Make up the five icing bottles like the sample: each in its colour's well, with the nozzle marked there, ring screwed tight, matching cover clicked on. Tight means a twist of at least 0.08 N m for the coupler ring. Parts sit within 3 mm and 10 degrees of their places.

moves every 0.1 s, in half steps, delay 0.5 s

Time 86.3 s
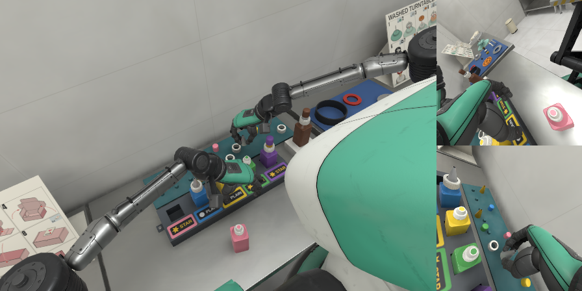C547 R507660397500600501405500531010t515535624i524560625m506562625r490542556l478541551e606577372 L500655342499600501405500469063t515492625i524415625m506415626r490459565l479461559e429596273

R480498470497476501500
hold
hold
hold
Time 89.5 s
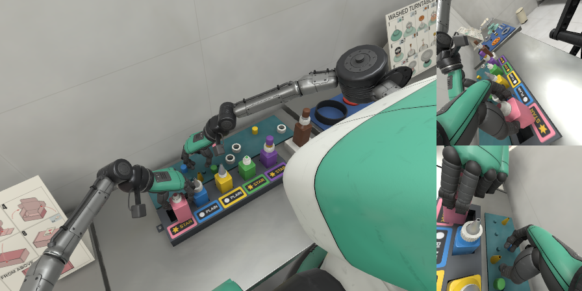C547 R469669383500600498401501511031t514523624i524569625m506570625r490540566l479539559e571584371 L454658346500600500412500453039t515482624i524428626m506428625r490459556l479459552e424595256

hold
hold
R500510500 L503500502498500499500
R500522500 L506504501
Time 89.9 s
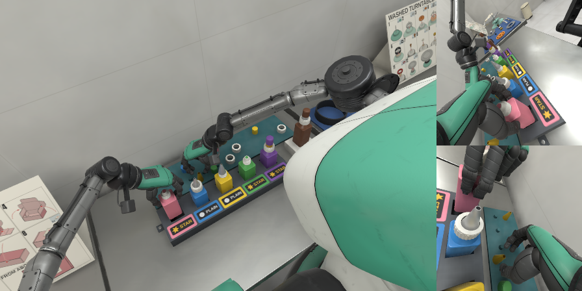C547 R468676384500600499401500514031t514523624i524569625m506570625r490540566l479539559e566588369 L448660349499600500414499450039t515482624i524428626m506428625r490457556l478458551e424596258

R498536499 L506512501
R500542500500502500500t501502500i500499500m501498500 L503518499
R500540500t501507500i500493500m501492500e495536493 L500524500
R500528500t500511500i500489500m500489500e500532496 L500528500
R500512500t500510500i500490500m500490500 L500532500
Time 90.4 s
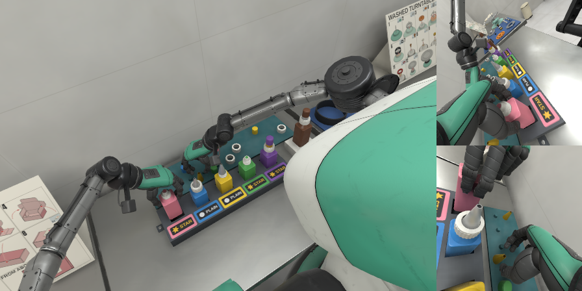C547 R468677384500600500401500514031t514523624i524569625m506570625r490540566l479539559e566588369 L448660349499600499414499450039t515482624i524428626m506428625r490457556l478458551e424596258

Rt500502500i500496500m500495500 L501532498t500486497i500507498m500507498
Ri499499499m500499499 L500522500t500495500i500502500m500502500
Rt501507498i498497499m499497498r500501498l500500499 L500514500t500501500i500499500m500499500
Rt502515495i498494498m499495497r500500497l500500497 L500504500500500500500t500501500i500498500m500499500
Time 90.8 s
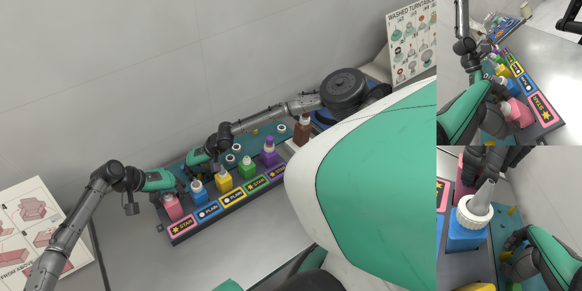C547 R468685384500600499401501514023t515527624i524565625m507565625r490540566l479539559e564594368 L449664349499600499414499450039t515482624i524428626m506428625r490457556l478458551e425598259

R501498498t502516495i499493498l501500497 Lt500501500i500498500m500498500
R500480500t501515495i499491497m500492497r500500497 Lt500502500i500497500m500498500
R504460500r500500497l501501498 L500498500
R521442500500502500500l500500498 L501476498
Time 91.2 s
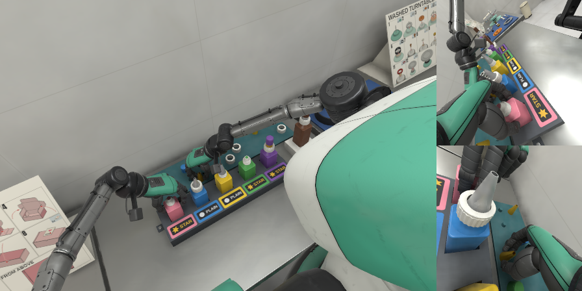C547 R468686384500600499401500514015t515530624i524560625m506559625r490540566l479539559e564597368 L449670349499600499414499450041t515483625i524428626m506427626r490457556l478458551e425600260

R543434497500504500500r500500497l500500498 L502452501500498500500t500498500i500499500m500498500r500501502l500501501e495478497
R569424496500506500500l500500498 L502438517500488500500r500502506l501502505e496472500
R591422494498508499500 L504442537500474500500r500501505l500501504e499476511
R604424495498510499500r500501498l500501498 L505468572500448500500r500501503l500500505e503484527
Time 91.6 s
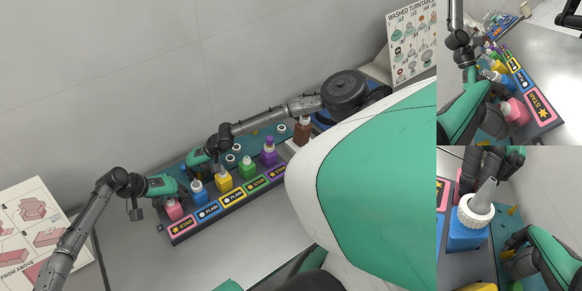C547 R468684384500600499401500515011t516533623i524560625m506559625r490540562l479539556e565596368 L449670349499600499414499450045t515485625i524425626m506425626r490457556l478458551e425601260

R607430494499510497500 L506500602499424502500t500499500r500502504l500501504
R601440493499510497500e613470496 L504528618502414501500l501501504
R595450495498510499500r499501499l500501499 L506540619503412502500r500501503
R579470495498508499500 L505552616503414502500r500500502
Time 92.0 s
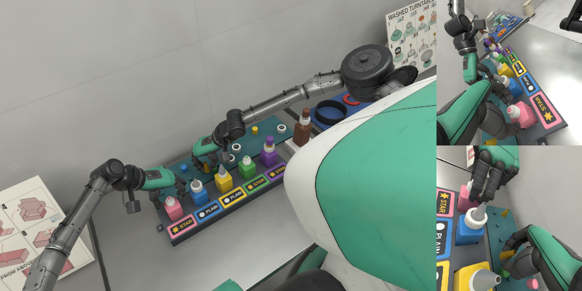C547 R478670383500600500402500518011t515533623i524560625m506559625r490540559l479540554e574584372 L449661351500600499416499445046t515484625i524424626m506423626r490459559l478460554e425597260

R559488497499506497500 L507556612503416502500
R532500497t500514496r500501499l500501499 L505552593503432502500r500499501
R512500500 L503544566503452502500
R501500498 L501528535502472504500
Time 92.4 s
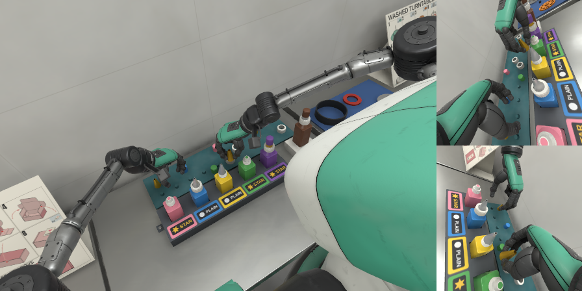C547 R499656382500600500403500525011t515533623i524560625m506559625r490541558l479540552e597573373 L449662371500600499454499411045t515483625i524423626m506423626r490461564l479461559e427595269

L500514512
hold
hold
R504500498507500504500 L498510499t500498500i500503500m500503500
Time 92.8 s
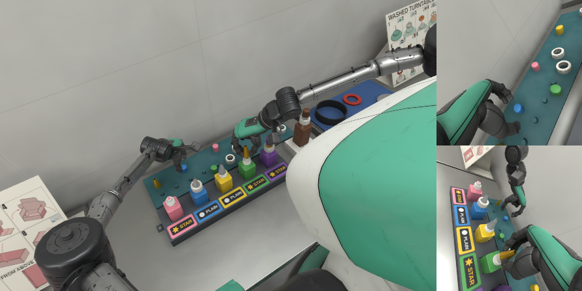C547 R509654382500600500404500529011t515533624i524560625m506559625r490542557l478542551e610572371 L450672392500600499505499400045t515483625i524423626m506423626r490460566l479461559e436597287

R505500496512500507500 L497520498i500502499m500502499
R503504495509500508500 L498532496t500492499i499504499m500504499r500500499l500500499
R499508497 L499536497t500495500i500505500m500505500r500500501l500500501e509512508
R500514500502500501500 L501534498t500491500i500510500m500510500r500500501
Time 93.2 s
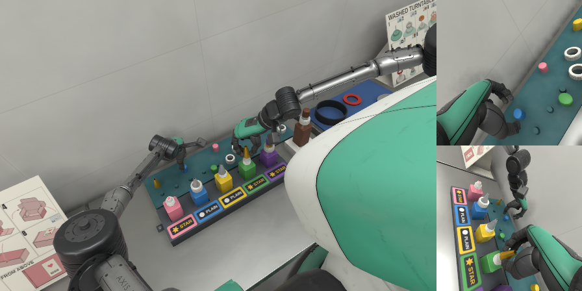C547 R509654381501600500404501529011t515533624i524560625m506559625r490542556l478542551e610572371 L451675395499600500513500401045t515483625i524423626m506423626r490460566l479461559e440599292

R500518500t500510497i499494498m500494497r500501500 L499522502t500490500i500511500m500512500l500500501
R500518500t500503499i500498499m500498499 L500512500t500498500i500501500m500501500
R500512500t500499500i500501500m500501500r500499500 Lt501492498i500502499m500503499r500500498l500500498
R501506498t500499500i500502500m500502500r500499500 Lt501487496i499505498m500505497r500500497l501500497
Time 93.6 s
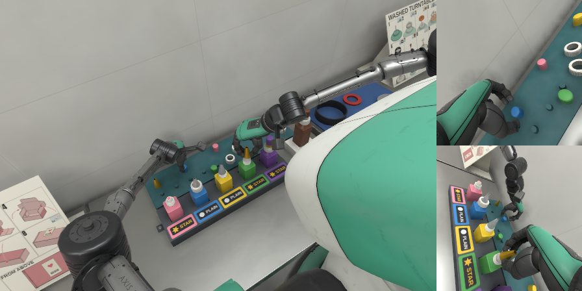C547 R510654381497600505404495528011t515533624i524560625m506559625r490542556l478542551e613573370 L450680394498600500513500401037t515478624i523427625m506426625r490460565l479461559e441601292

Rt500499500i500502500m500502500 L500496500t501483495i499509498m499509497
Rt500498500i500502500m500503500 L500478500t501486496r500500497l501499497
R500496500i500502500 L500454496r500500497
R500478500t500492500i500508500m500509500r500499502l500499501 L510426478500502500500i499508498m500506498l500500498
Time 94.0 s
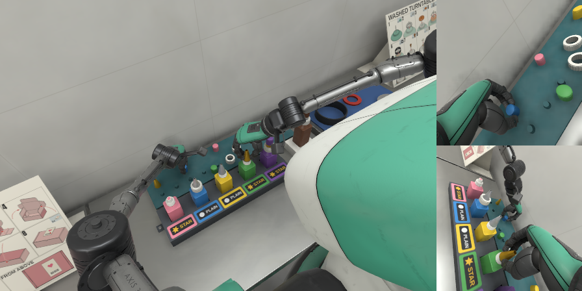C547 R509658381497600506404495528012t515532624i524560625m506559625r490543556l478542551e612575371 L450684395498600500513501401022t515471624i524435625m506435625r490460566l478461560e442603293

R499458502t500487500i499513500m500513500r500499506l501498505 L520408456500504500500r500500497l500500498
R498454512500502500500i499512500m500513500r500499506l500498504e501472494 L531396435500508500500l500500498e450440442
R494466531498504499500t500492500l501498506 L538398421498510499500e453440434
R486496561497506498500i500503500m500503500r500500502 L543402412498510499500m500505498r500499497l500499498e458448428
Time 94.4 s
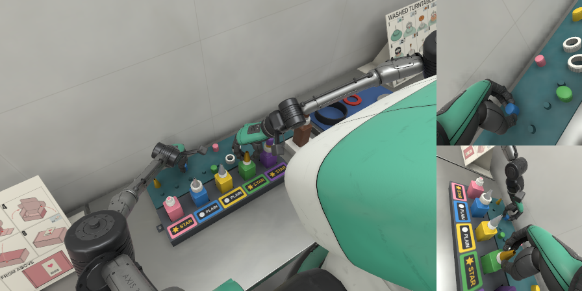C547 R510658381497600506404495528017t515530624i524563625m506562625r490542556l478542551e612576371 L450681395498600500513501401016t515467623i524436625m506437624r490460563l479460556e442602293

R480528588495508497500r500500502l501500504 L544410410498510499500e466458427
R478556603495508497500r500500502l500500502 L543422412498510499500e472464429
R478574603495510497500r500500502 L540442417497510498500r499499499l500499499e478474437
R480584595495510497500r500500502 L531472437
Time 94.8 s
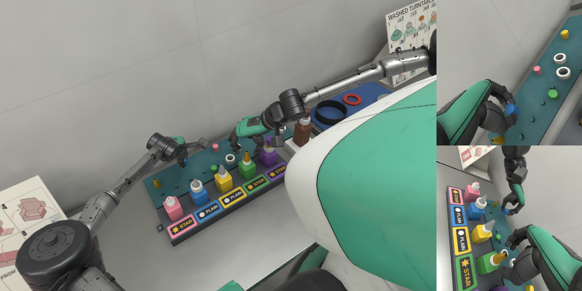C547 R509651383497600506404495529042t514519624i524576625m506576625r490541562l478540555e613573370 L455663385498600501509501400015t515467624i524436625m506438624r491460559l479460554e434593284

R483584582497508498500 L521498459497504498500
R488576558 L511510481r500498499
R494560531500504500500 L504506493498502499500
R498532512502502501500
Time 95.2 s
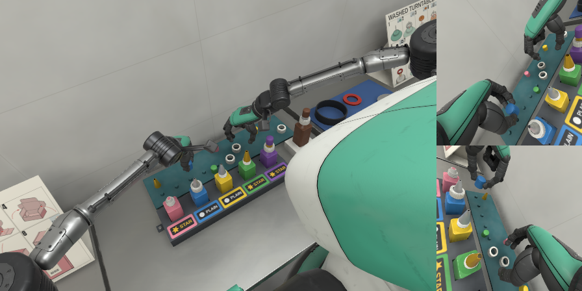C547 R505658400499600502406499534046t514516624i524577625m506577625r490540564l479539559e605573372 L464646367499600502503502400016t515468624i524436625m506438624r491459557l479459552e426584270

R502512504
hold
hold
R498510499 L498504499501500498500
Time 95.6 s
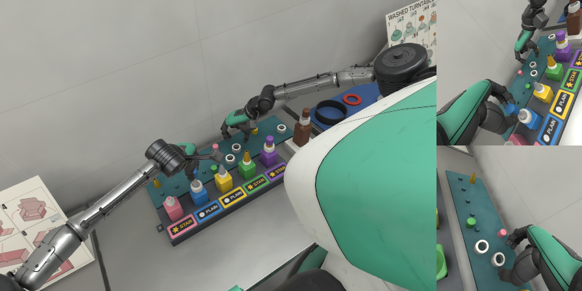C547 R502674414501600499408501538046t514516624i524577625m506577625r490540566l478539559e593586374 L468645360500600500500500400015t515467624i524436625m506438624r490457556l478458551e424583263

R498522499 L498512496502500497500
R498536499 L498522496504500498500t503487495i498509497
R500540500t501503500i500498500m500497500e486520497 L498530499
R500536500t501508500i500492500m500491500e489516496 L500532500
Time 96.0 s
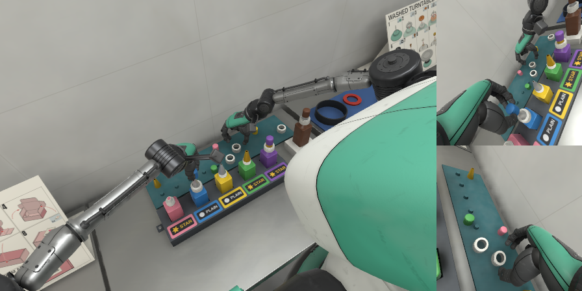C547 R502677415501600499408501539046t514516624i524577625m506577625r490540566l478539559e592590374 L468645360500600500500500400015t515467624i524436625m506438624r490457556l478458551e424583263

R502526501t500501500i500498500m500498500 L500528500
R501516498t500506500i500498500m500498499r500500499 L501520498
Rt500500501i500498500m500497500r500500501 L501512498
Rt500503500i500496500m500496500 L500508500
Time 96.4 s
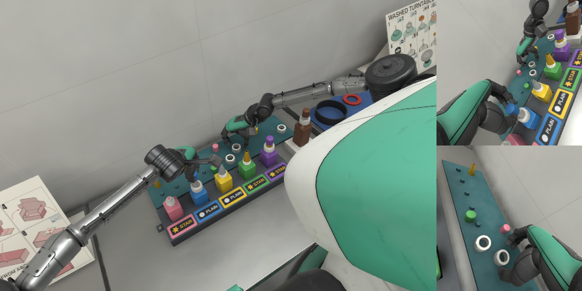C547 R502682415501600499408501539046t514516624i524577625m506577625r490540566l478539559e590592374 L468648359501600502500502400015t515467623i524436625m506438624r490457556l478458551e424584262

R500498500t500504500m500496500r500500501 Lt501490497i499506498m500503499
R500480500t500505500i500496500m500497500 L500504500t500496499i500502500m500501500
R498460499500496500500t501507499i500498500m500497499r500500499 L500500500t500501500i500499500m500499500
R495440485500474500500t501512497i499495499m500494498r500500497l501501498 L500498500i500498500m500498500
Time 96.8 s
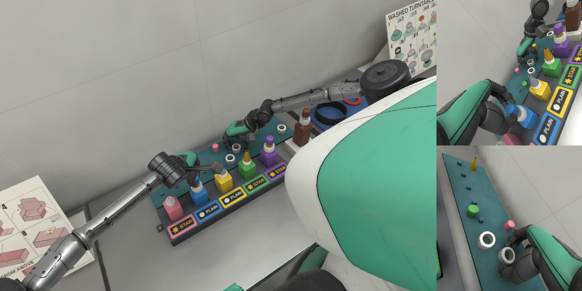C547 R502686415501600499408501539036t515521624i524572625m506572625r490540565l478539559e588595373 L468653359501600502500502400015t516468623i524437625m506438624r490457556l478458551e424586262

R490434465500448500500t501517495i499493498m500492497 L500494500t500499500i500499500m500499500
R485430450499426502500i499492498r500500497l501501497 L500478500t501500500i500499500m500499500
R484432440497414501500t501516496i499491498m500491497r500500497e497510498 L494466503t500503500i500497500m500496500
R483434437498406499500r500500497l500500498e476504498 L473478515500506500500t500504500i500497500
